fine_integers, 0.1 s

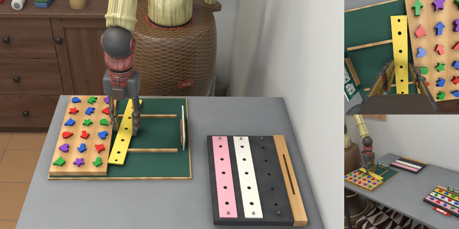R 450 -295 36, 0 1 -100, -47 -88 0, 46. Base. Camera 1393 -511 871, -72 28 -64, 35 94 1
44984,-29462,3648,-30435,7586,100,4560,0,0,0

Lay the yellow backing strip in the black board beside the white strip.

44972,-29349,3591,-30436,7575,110,3761,3,2,-1
